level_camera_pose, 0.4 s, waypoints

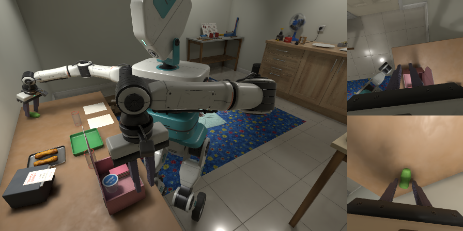R -896 589 971, -40 91 10, -24 1 -97, 50. L -75 404 306, 0 100 0, -86 0 -51, 26. Base. Camera 622, 0 53 85, 100 -1 0
R276647493460591510476501403050 L481601327500600500414500449026 B500500500

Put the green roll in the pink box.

R276650493461591510476500403046
